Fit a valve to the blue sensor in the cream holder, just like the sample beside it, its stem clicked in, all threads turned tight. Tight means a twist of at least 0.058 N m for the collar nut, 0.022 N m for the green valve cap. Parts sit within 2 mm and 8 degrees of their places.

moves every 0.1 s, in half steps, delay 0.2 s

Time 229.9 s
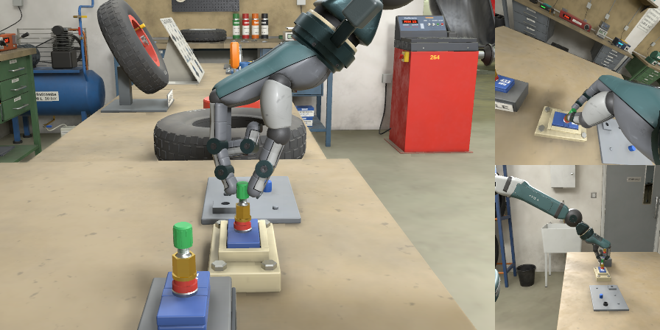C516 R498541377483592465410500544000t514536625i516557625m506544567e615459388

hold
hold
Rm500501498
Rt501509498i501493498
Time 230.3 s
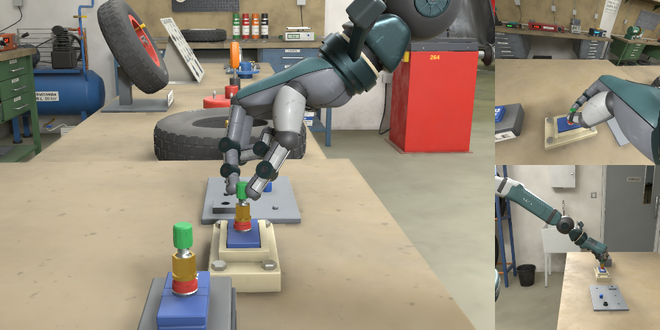C516 R498541377470584456418500557000t516536624i516557625m506545564e618458388

R500502498504496498500t500503499i500498499m500500501
R498500498508494496500t500499500i500501500m500499501
R498500498512488492500t500497500i500503500
R496498496520480490500t500496500i500504500
R494494492540456484500
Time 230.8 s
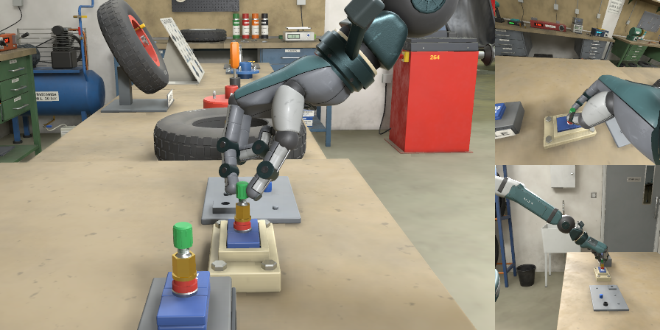C516 R498541377474587458415500553003t515534625i516559625m506544564e617458388

R492492490560430480500m500500502
R494494488570412484500t500499500m500499505
R496496486570406494500m500500504
R502496486568406508500m500498505
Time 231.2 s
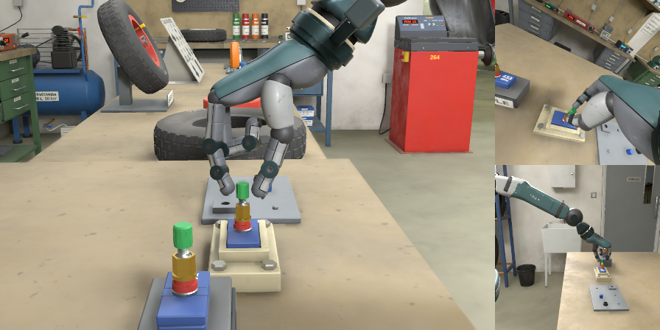C516 R498541377498599489401499510007t515531624i516562625m506544566e612460387

R506498486568408520500i499500500m500499504
R510502490564418530500m500499504
R510504492554434532500
R508502494534462522500m500501502
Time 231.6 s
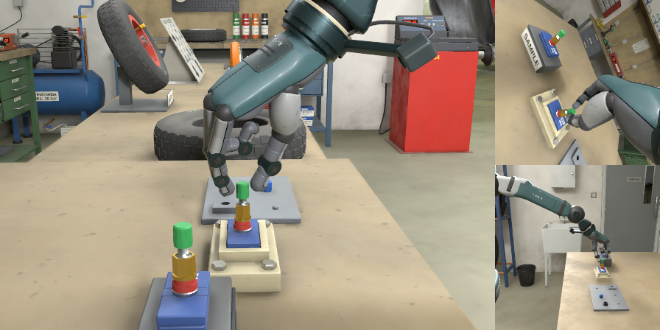C516 R498540376479593532415499447006t515531624i515563625m506542571e614459386

hold
R500500500502498502500
Rm500501501
R500500500
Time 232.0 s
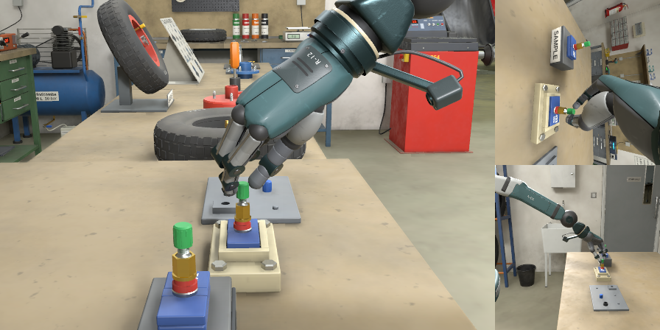C516 R498540376464584540426500433007t515531624i515563625m506543573e617458386

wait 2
R500500498502498502500t500505500i501496500
R500500498504496504500
R500500500502498500500t500505500i501496500
R498502500496504496500t500505500i500496500
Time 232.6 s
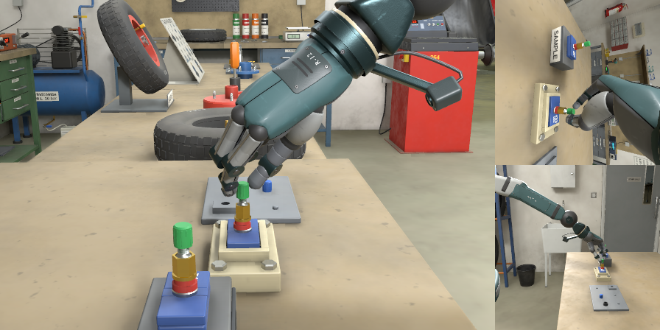C516 R498540376463584540426500432004t515533625i516561625m507544574e617458386

R496502502486516488500t500501500i500499500
R494502504476528482500t500505498i500496498m500500499
R492502506458552474500t501509497i501492497m500500497
R490500510440576470500t501511496i501491497
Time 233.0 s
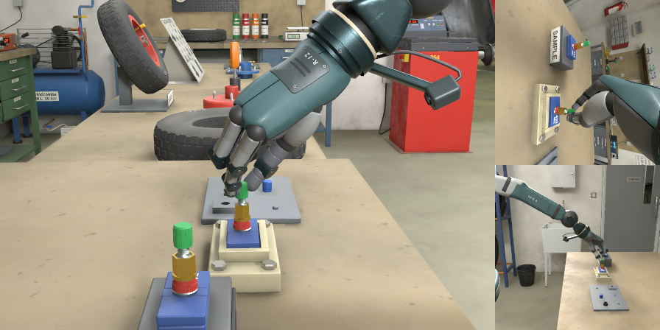C516 R498540376470588537422500438001t515535625i516559626m507544574e615459386

R492502512432590476500m500500497
R496502512430594488500t502510497m500500497
R502504514428596500500m500500497
R506508514428592512500m500500497
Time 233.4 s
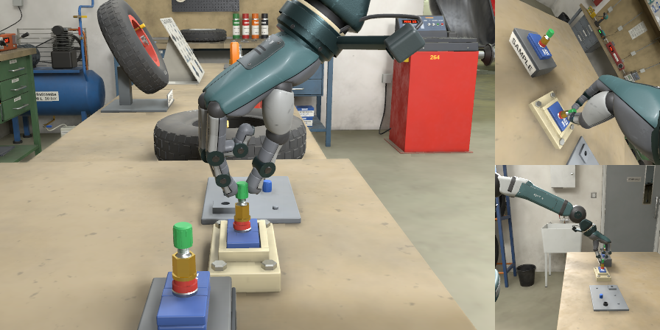C516 R498541376498600504401499488000t514536624i516558625m507544571e611460387

R508510512436576520500
R508510510446558524500t503510497m500500497
R506508506466534516500
hold
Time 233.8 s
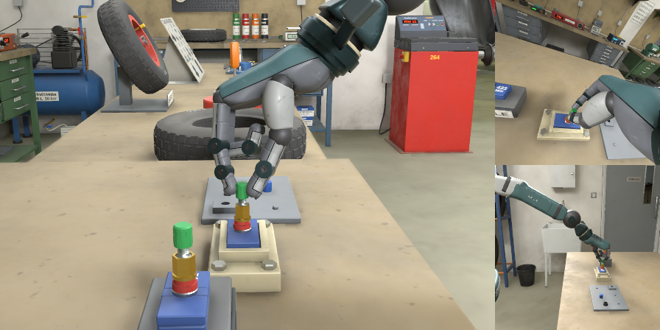C516 R498541377479590462412500548000t514536624i516558625m507544568e617458388

R500504502498502502500m500500497
hold
hold
R500502500504496498500t502507498i501493498m500501499
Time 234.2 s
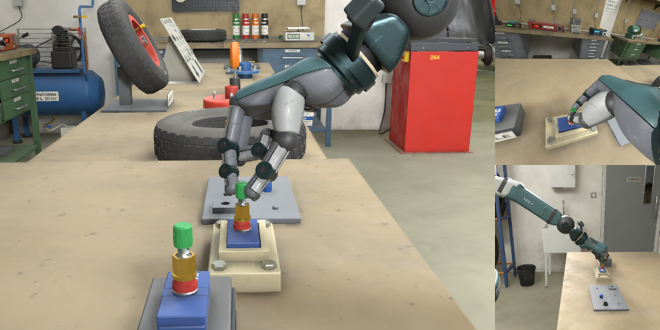C516 R498541377470584455418500557000t515536624i516558625m507544564e618458388

R498500500508492496500t500503499i500498499m500500501
R498500498512488494500t500499500i500501500
R496498496520480490500t500497500i500503500
R494496492542454484500t500497500i500504500
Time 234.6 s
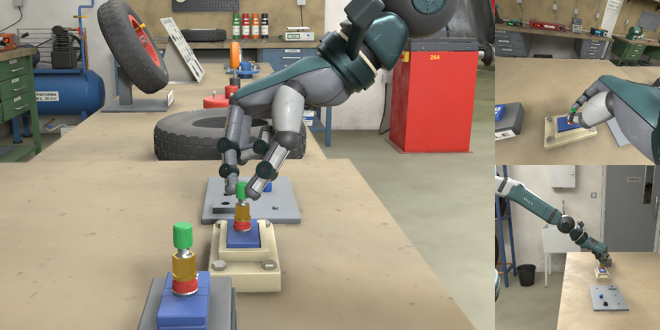C516 R498541377473586457416500554001t515535624i516558625m507545564e617458388

R490494490560428480500
R492494488570414484500t500498500i499501500m500500502
R498496488570408494500t500498500i499501500m500499505
R504496486568406508500m500499504
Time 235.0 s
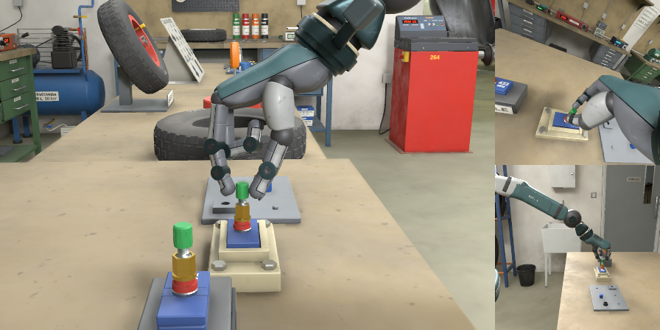C516 R498541377496598483402499518006t515532624i516562625m507544564e611460387

R506498486568408520500
R510502490562420528500m499500502
R510504492554434532500
R508502494534460522500m500500502
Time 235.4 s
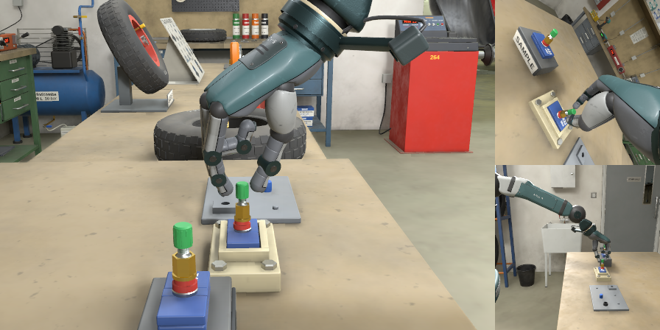C516 R498540376484595528412499453007t514531624i515563625m507543568e614459386

Rm500500502
R500502498502498502500m500500502
Rm500500502
R500500500m500500502
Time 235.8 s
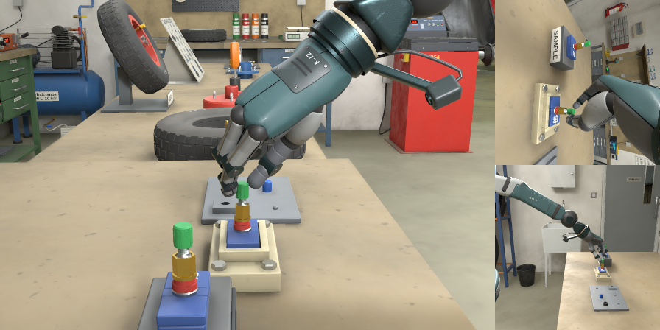C516 R498540376464585540426500433007t515531624i515563625m506543571e617458386

R500498500500500500500t501504500i501496500m500501503
R500500500502498502500
R500500500504496504500t500504500
R500500500502498502500t500504500i500496500
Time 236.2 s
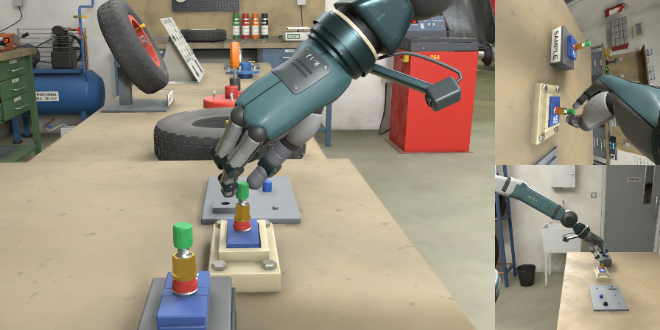C516 R498540376463584540426500433004t515533624i516561625m506543574e617458386

R500500500496504496500t500499500i500496500
R498502502486516488500t500501500i499500500
R494502504476528482500t501505498i501497498m500500499
R492502506456552474500t501510497i501494497m500500497
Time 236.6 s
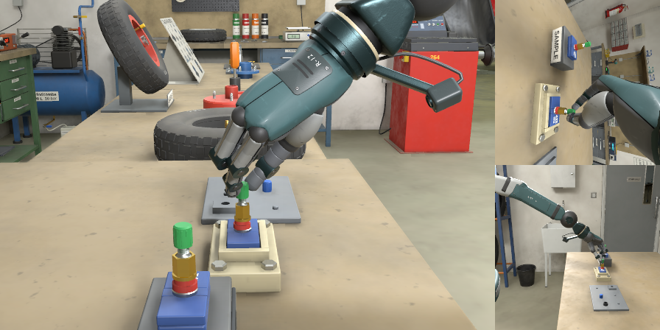C516 R498540376467586538424500435002t515533625i516558626m506544574e616458386

R490500510440576470500t501511497i501492497
R492500512432590476500m500500497
R496502514430596486500t502508498i501493498m500500497
R502504514428596500500t503509497i501493498m500500497
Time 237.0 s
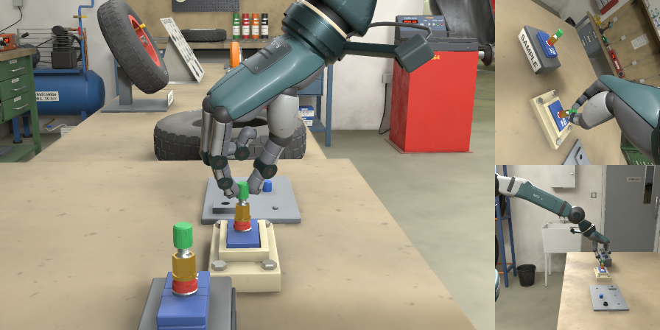C516 R498541376497599510402499480000t513536624i516558624m506544571e611460386

R504506514428592512500t504509497m500500497
R508508512436578522500m500500497
R508508510446560524500m500500497
R506506508468534516500
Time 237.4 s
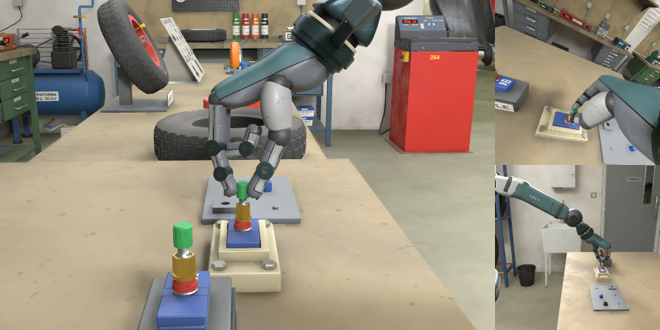C516 R498541376482592465410499543000t513536624i516558625m507544568e615459388

R504504504488512508500t505509498m500500497
R500502502498502502500
hold
Rm500501498
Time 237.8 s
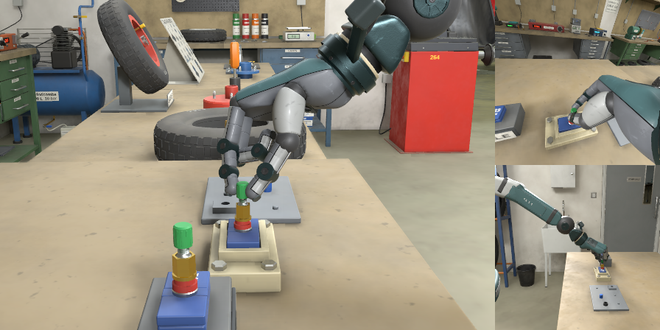C516 R498542377470584455418500557000t514536624i516558625m507544565e618458388

R500502500t503507498i501494498
R500500500504496498500t501502499i500498499m499500500
R498498500508494496500t500499500i500501500m500499501
R496498500512490494500t500497500i500503500
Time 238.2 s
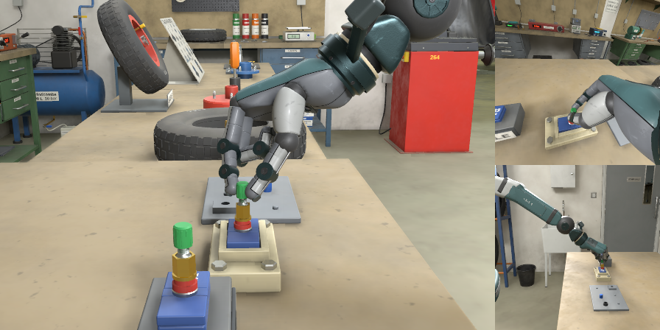C516 R498542377471585456417500556001t514536624i516558625m506545563e618458388

R496494498520480490500t500495500i500505500
R494488494540458484500t500488500i499511500m500498503
R492482490556434480500t501490500i499509500m500499507
R492486490560424484500
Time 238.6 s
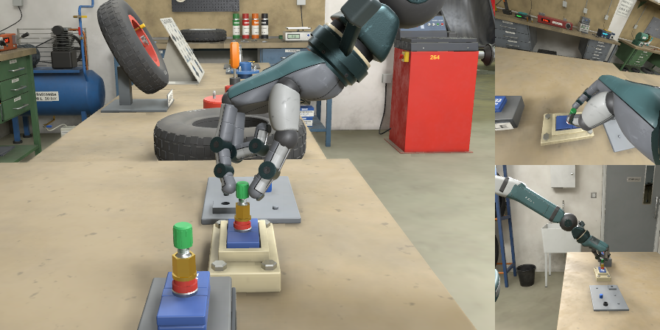C516 R498541377484593467409499541009t514530624i516564625m507544565e615459388

R496494490552430492500t501498500m500501506
R500498494532456496500m500500502
Rm500500502
R500500498502498500500m500500502
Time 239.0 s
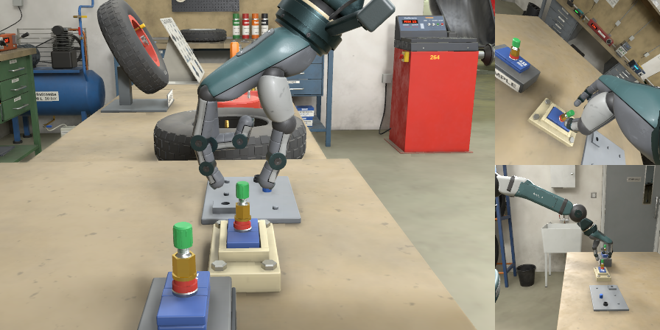C516 R498539377500600499400500496018t515523624i515570625m507543572e611460387

hold
hold
Rt500496501i500505502m499500505
Rt500486502i502514502m499504521
Rt500474501i505526501m498524542
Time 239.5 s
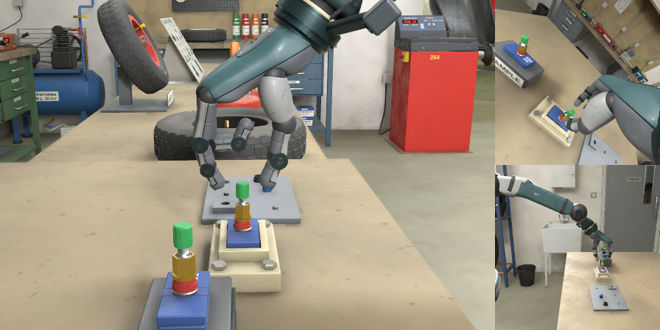C516 R498539376500600500400500495018t515523624i515570625m507543574e611460387

Rt500470498i505528498m499554545
Rt500477497i506519498m499554530
Ri505511498m502541510
Rm502519500
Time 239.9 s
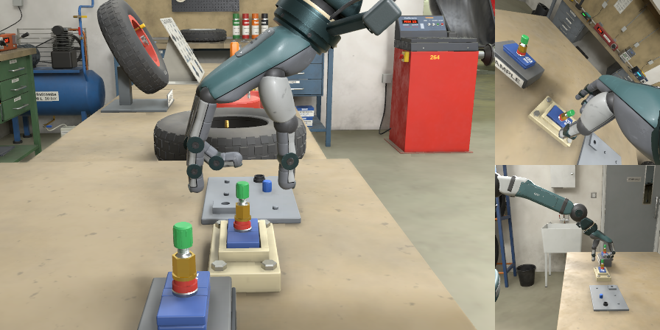C516 R498539376500600500400500495076t515496625i520599626m504576622e611460387

hold
hold
R502500500504494500500t500505501i500494500m500494500
R504500498508488502500t500511501i500488500m500487500
